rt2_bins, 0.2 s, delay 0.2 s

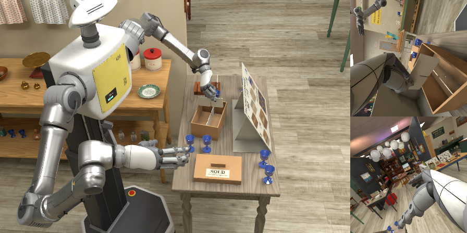R 530 -291 1410, 22 88 -43, 98 -17 14, 104, tips 9 -10 133, 25 112 135, 7 113 135, -11 113 131. L 365 479 967, 64 -3 -77, -7 99 -11, 0, tips 18 -45 133, 18 -56 135, 7 -48 67, -12 -46 60. Base. Camera 948 -977 2238, -37 65 -66, 89 45 -6

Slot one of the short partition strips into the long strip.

0 128 128 128 128 128 128 0 128 128 128 128 128 128 128 128 128 128 128 128 127 128 125 128 128 128 255 128 128 128 128 128 128 128 128 128 128 128 128 128 128 128
